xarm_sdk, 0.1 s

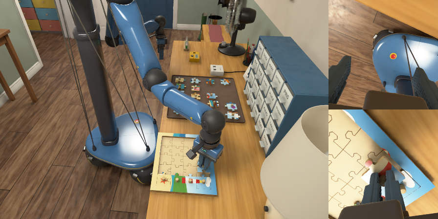R 347 -694 56, 0 0 -100, 70 -72 0, 11. L 290 250 53, 0 0 -100, 0 -100 0, 94. Base. Camera 131 -1174 750, 10 76 -64, 99 -13 0
right.set_servo_cartesian([347.4, -693.6, 55.8, -179.7, 0.1, 44.1])
right.set_gripper_position(96)
left.set_servo_cartesian([289.9, 250.2, 52.6, 179.9, -0.1, 0.0])
left.set_gripper_position(850)
base.move(0.0, 0.0, 0.0)

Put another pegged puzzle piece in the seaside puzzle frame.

right.set_servo_cartesian([347.5, -693.7, 48.4, -179.7, 0.1, 44.1])
right.set_gripper_position(0)
left.set_servo_cartesian([289.9, 250.3, 52.6, 179.9, -0.1, 0.0])
base.move(0.0, -0.1, 0.0)
